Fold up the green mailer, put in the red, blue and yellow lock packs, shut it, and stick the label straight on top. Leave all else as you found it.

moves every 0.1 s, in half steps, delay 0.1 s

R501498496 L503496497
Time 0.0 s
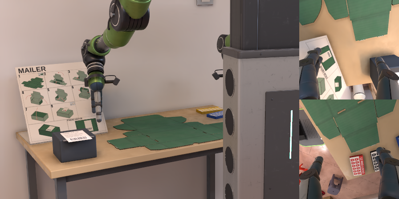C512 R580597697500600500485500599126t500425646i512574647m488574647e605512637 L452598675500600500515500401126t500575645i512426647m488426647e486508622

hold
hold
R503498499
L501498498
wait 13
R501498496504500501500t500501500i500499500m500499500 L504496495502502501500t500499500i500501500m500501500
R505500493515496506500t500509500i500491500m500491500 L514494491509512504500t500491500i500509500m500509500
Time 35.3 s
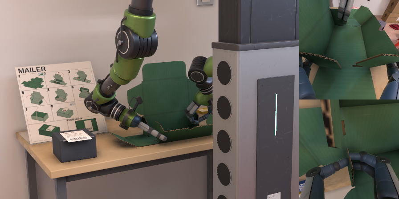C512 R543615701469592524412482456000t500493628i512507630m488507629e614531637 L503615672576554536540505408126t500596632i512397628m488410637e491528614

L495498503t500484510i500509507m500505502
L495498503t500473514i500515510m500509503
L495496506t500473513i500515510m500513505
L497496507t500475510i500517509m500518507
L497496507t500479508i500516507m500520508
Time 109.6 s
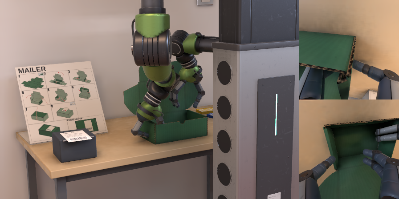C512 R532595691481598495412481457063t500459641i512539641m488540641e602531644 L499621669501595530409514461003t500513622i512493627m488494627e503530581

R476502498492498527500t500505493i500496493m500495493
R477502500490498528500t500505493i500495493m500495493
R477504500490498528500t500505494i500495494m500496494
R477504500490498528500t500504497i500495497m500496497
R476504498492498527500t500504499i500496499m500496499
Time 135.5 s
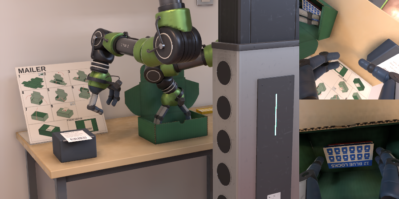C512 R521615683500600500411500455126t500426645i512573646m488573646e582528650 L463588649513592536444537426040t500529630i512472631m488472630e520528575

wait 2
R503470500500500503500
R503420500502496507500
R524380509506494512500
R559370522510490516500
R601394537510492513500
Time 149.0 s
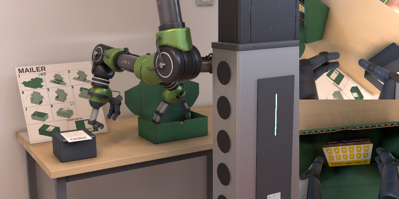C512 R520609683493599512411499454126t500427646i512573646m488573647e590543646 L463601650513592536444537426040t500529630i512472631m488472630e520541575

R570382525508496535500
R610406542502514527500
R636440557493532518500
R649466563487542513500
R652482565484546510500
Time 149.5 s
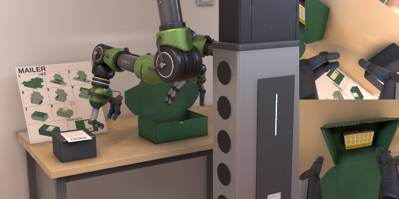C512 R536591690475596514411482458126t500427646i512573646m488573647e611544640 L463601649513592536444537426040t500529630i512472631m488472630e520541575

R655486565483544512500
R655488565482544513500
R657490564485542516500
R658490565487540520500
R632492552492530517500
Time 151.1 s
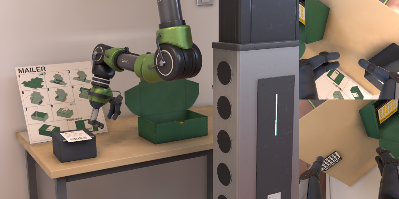C512 R580587710464592511407463500126t500427646i512573646m488573647e611540622 L463601650513592536443537426040t500529630i512472631m488472630e520540575

Re501452496 Le496454505
Re501448496 Le496452505
Re501446498 Le495450506
Re501448498 Le495450506
R501498498e500450500 Le494454508
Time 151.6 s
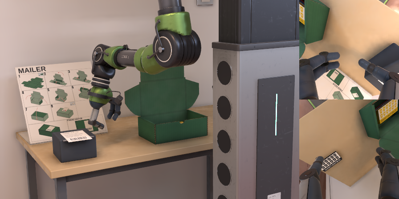C512 R580588710464592511407463500126t500427646i512573646m488573647e611531621 L463601650513592536443537426040t500529630i512472631m488472630e519531576

Re500456500 L501498498e494458508
Re500464500 Le495466506
R501498498
hold
hold
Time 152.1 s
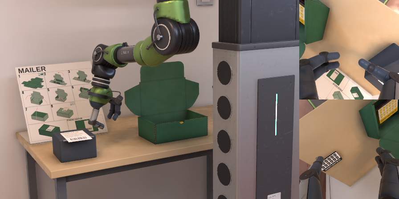C512 R580588710464592511407463500126t500427646i512573646m488573647e611522622 L463601649513592536443537426040t500529630i512472631m488472630e519523577

hold
B497500500
B486501500
B470503500
L502496491500500500500 B457504500
L504494485 B452504500
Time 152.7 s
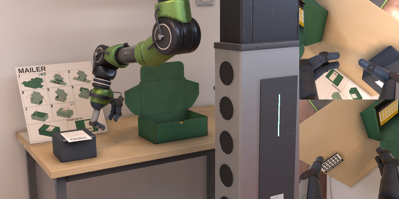C512 R582588706464593511407464500126t500427646i512573646m488573647e613522616 L465601646513593536444536426040t500529630i512472631m488472630e521522571

B455503500
B466503500
B484501500
hold
hold
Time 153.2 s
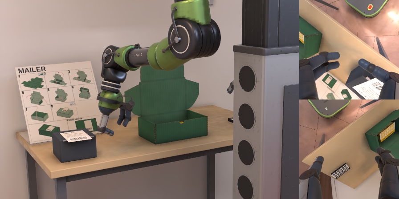C512 R591586684463592512407463500126t500427646i512573646m488573647e620522598 L473600623513592537443537426040t500529630i512472631m488472630e528522554

hold
R502496494
hold
hold
hold
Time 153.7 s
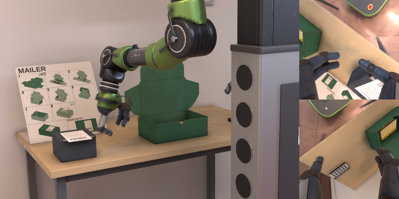C512 R589587687464593511407463500126t500427646i512573646m488573647e620522599 L472601627513593536444536426040t500529630i512472631m488472630e528522554

hold
hold
hold
hold
hold
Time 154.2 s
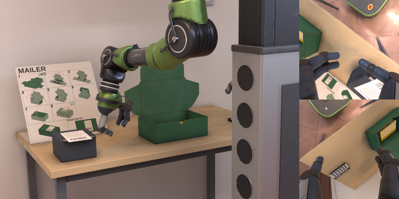C512 R589587687464593511407463500126t500427646i512573646m488573647e620522599 L472601627513592536444537426040t500529630i512472631m488472630e528522554

hold
Lt500502502i500499502m500499502
Lt500511509i500490509m500490509
Lt500527516i500474516m500474516
Lt500537514i500461514m500461514
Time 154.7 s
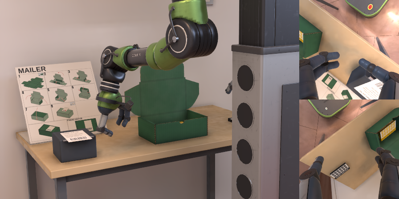C512 R589587687464592511407463500126t500427646i512573646m488573647e620522599 L472601626513592536444537426045t500532632i512470633m488469633e528522554

Lt500532508i500465507m500465508
hold
Lt500511499i500491499m500491499
Lt500505499
hold
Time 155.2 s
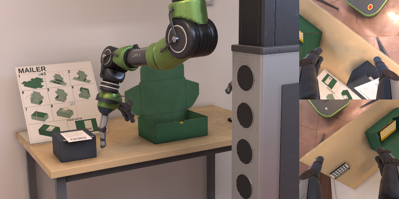C512 R589587687464592511407463500126t500427646i512573646m488573647e620522599 L472601627513592536444537426126t500572646i512427647m488427647e528522554

R496498505495506503500t500506499i500492500m500493500 L501496506499494494500t500492500i500508500m500507500
R489496514485518509500t500511499i500488500m500488500 L498490519498482483500t500488500i500512500m500513500
R480494525478532515500t500511500i500488500 L494482533498468473500t500489500i500512500m500512500
R474492533471540520500t500511500i500489500m500490500 L492478542497460465500t500490500i500511500m500511500
R474490536468542521500t500512500i500488500m500489500 L491476547497458462500t500489500i500511500m500511500
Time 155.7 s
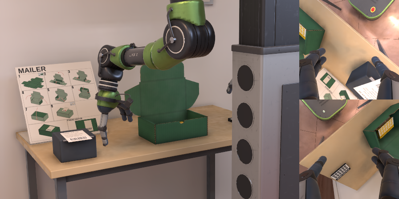C512 R588587688461592509409460510109t500436646i512562647m488562647e618523603 L472600629516592537452540422110t500564646i512437647m488437647e525523558

R474490536467542522500t500511500i500488500m500489500 L491476547497458459500t500489500i500511500m500512500
R474490533468544523500t500511500i500488500m500489500 L492476545497458459500t500490500i500511500m500511500
R473490534473544524500t500511500i500488500m500489500 L493476543497458459500t500490500i500511500m500512500
R474490533479546527500t500511500i500488500m500489500 L495476542498458460500t500489500i500512500m500512500
R474490533483548528500t500511500i500488500m500489500 L493476543497456462500t500489500i500512500m500512500
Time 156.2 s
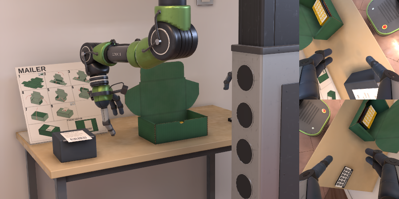C512 R582585695449586504424453545077t500452646i512545647m488547647e614525616 L471595638529586542489546412080t500550646i512452647m488453647e516525569

R472490532485548529500t500512500i500488500m500489500 L493474543500456462500t500489500i500512500m500512500
R472490532485548529500t500512500i500490500m500488500 L493474543505454465500t500489500i500512500m500512500
R473490530480548528500t500505500i500495500m500495500 L495476545508452468500t500489500i500505500m500505500
R476490530478548528500t500505500i500496500m500494500 L496476543510450472500t500494500i500505500m500505500
R476492530475546528500t500503499m500498499 L496476543510450472500t500497499
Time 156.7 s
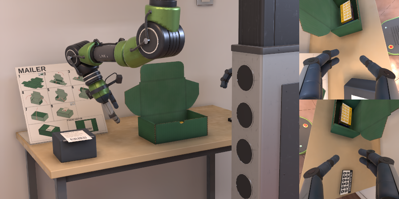C512 R576583702436576513453448572046t500468646i512530647m488532647e613525622 L469590648535577553528545415047t500533646i512469647m488469647e508525576

R478492528473544527500t500508498i500494499m500494499 L496476540509452469500t500493498i500508499m500508499
R476492527472542526500t500503499i500498499m500498499 L496478540506454467500t500499500i500502500m500502500
R475492528467540525500t500500501i500501500m500499500 L494478539504456463500
R475492528464540525500t500497501i500502500 L496480540501456460500m500498500
R476492530464538525500 L496478540500458459500t500501500
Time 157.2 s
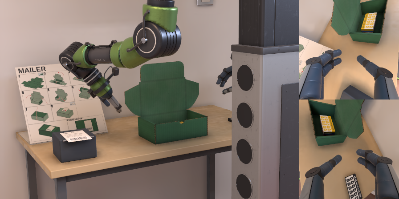C512 R571582709428567520487459590037t500473645i512526646m488528646e613525628 L468586657530568567563539433038t500528645i512473647m488474647e506524578

R476490530462536526500t500499500 L496478540498462458500
R476492530459532526500 L496478540496466453500
R462494526456526526500 L507480549495470452500
R437500518457522525500 L527486565495476452500
R427504511463518521500 L539494567495482458500
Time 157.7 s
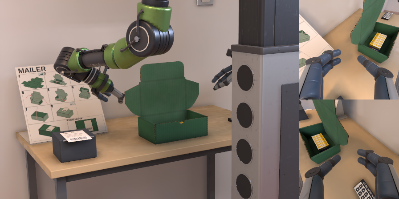C512 R565580715422560521515485598040t500471646i512528646m488528646e613523636 L468581666530560574587514453040t500529646i512472647m488472646e501523581

R445502505 L532496546
R472500500 L518498522
R491498495496502502500
hold
hold
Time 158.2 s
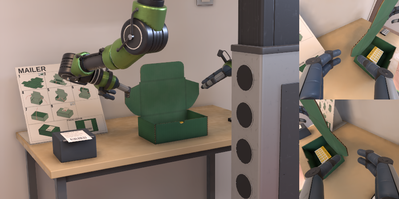C512 R555581716419556518524503597040t500471646i512528646m488528646e611522642 L473581675535556575592497460040t500529646i512472647m488472646e498522585

hold
R481506492 L519506508498498499500
R460514486500498500500 L536514516
R444522481 L550522527
R441524484500498500500 L546522532500498500500
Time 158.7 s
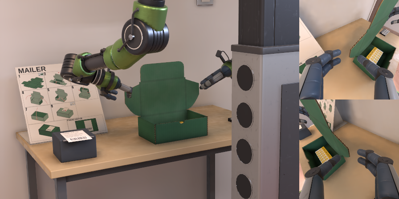C512 R552582715419556517523504597040t500471646i512528646m488528646e611522641 L475582676535556575592496460040t500529646i512472647m488472646e499522585

R456516491 L533516526500498500500
hold
R491502498 L506502505
hold
hold
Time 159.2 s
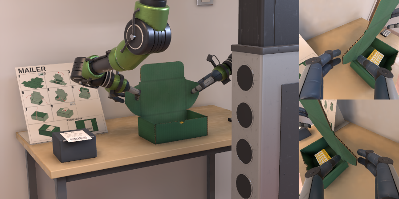C512 R544585714419556516522504597040t500471646i512528646m488528646e609522642 L481585681534556575592496461040t500529646i512472647m488472646e500523586

hold
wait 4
Rt500505500i500496500m500495500 Lt500495500i500505500m500505500
hold
Rt500505500i500496500 Lt500495500i500506500
Rt500505500i500496500m500496500 Lt500495500i500506500m500505500
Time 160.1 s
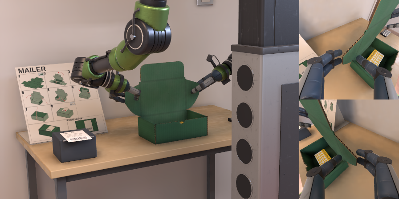C512 R544585714419556517523504597033t500475646i512525646m488524646e609522642 L481585681534556576592496461032t500525646i512476647m488476646e500523586

Rt500505500i500496500m500496500 L501498498t500495500i500505500m500505500
Rt500505500i500496500m500496500 Lt500495500i500506500m500505500
Rt500505500i500496500m500496500 Lt500495500i500506500m500505500
Rt500505500i500496500m500496500 Lt500495500i500506500m500505500
Rt500505500i500496500m500496500 Lt500495500i500506500m500505500
